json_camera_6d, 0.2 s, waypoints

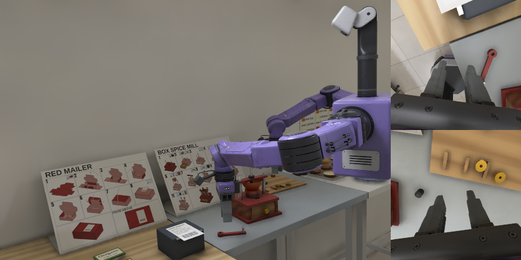R 380 185 1670, 7 99 15, 60 -16 78, 38. L 102 281 1176, 6 99 15, -6 -14 99, 34. Base. Camera 568, -7 -99 -15
{"right": {"position": [0.380, 0.185, 1.670], "rotation": [-0.794, -0.036, 0.607, 0.604, -0.157, 0.781], "gripper": 0.038}, "left": {"position": [0.102, 0.281, 1.176], "rotation": [-0.996, 0.071, -0.051, -0.061, -0.144, 0.988], "gripper": 0.034}, "base": [0.000, 0.000, 0.000]}

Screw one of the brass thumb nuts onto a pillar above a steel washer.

{"right": {"position": [0.412, 0.203, 1.714], "rotation": [-0.949, 0.016, 0.316, 0.310, -0.161, 0.937], "gripper": 0.038}, "left": {"position": [0.103, 0.281, 1.176], "rotation": [-0.996, 0.070, -0.052, -0.062, -0.144, 0.988], "gripper": 0.034}, "base": [0.000, 0.000, 0.000]}
